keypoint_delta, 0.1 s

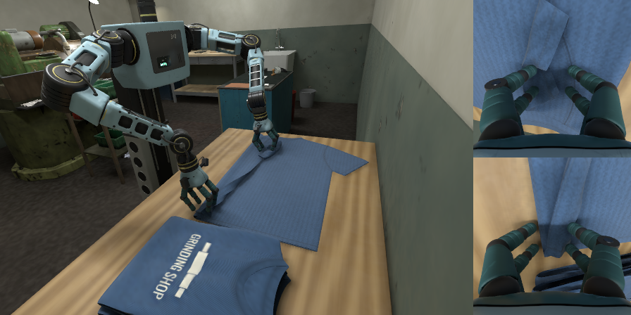R -140 508 640, 18 98 -8, 90 -20 -39, 42, tips 19 -29 131, 19 29 131, -19 29 131, -19 -29 131. L 108 508 1032, 18 98 -8, -90 20 39, 42, tips 19 29 131, 19 -29 131, -19 -29 131, -19 29 131. Base. Camera 536, -3 47 88, 100 6 0

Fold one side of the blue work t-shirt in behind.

R505498498504499497496501501t500499500i500501500m500501500r500500500 L515500494504498497496500501t500500500i500500500m500499500r500501500
